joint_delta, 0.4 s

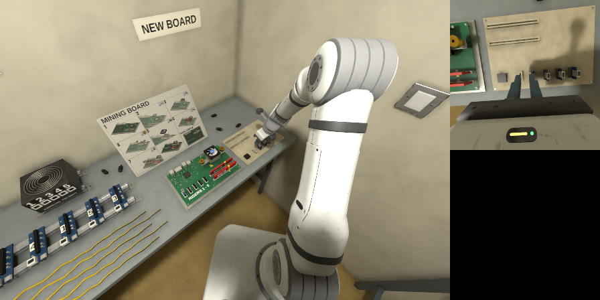R joints -7 31 114 31 26 -71, 583 110 72, 19 25 -95, 78 -63 -1, 17. Torso joints 524. Base. Head 11 51. Camera -1 165 694, 62 12 -78, 20 -98 0

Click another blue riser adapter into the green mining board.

R517523477502502483500 B500500500
